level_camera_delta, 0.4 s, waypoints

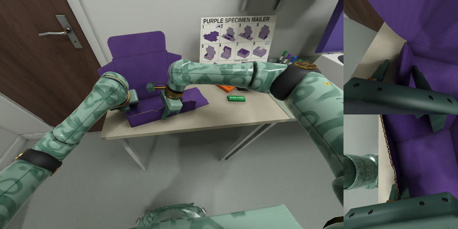R -37 404 307, -32 94 -12, -34 0 94, 3. L -201 390 355, -16 86 48, 94 -2 34, 61. Base. Head -7 52. Camera 422, 0 79 62, 100 0 0

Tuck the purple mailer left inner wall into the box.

R500504501500501498497 L500500500499499500454 B500500500
